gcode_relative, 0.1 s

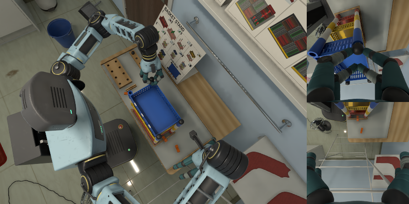R 437 -311 450, 0 0 -100, 98 17 0, 112, tips 19 -86 119, 19 86 119, -19 87 118, -19 -86 119. L 424 60 366, 0 -36 -93, 100 -8 3, 16, tips 19 16 130, 19 -16 131, -19 -6 127, -19 5 127. Base. Camera 271 -231 1066, 16 27 -95, 92 -39 4

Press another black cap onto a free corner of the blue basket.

T2 G91 G1 X0.0 Y-0.1 Z-2.3 A0.0 B0.0 C0.0 S1.6
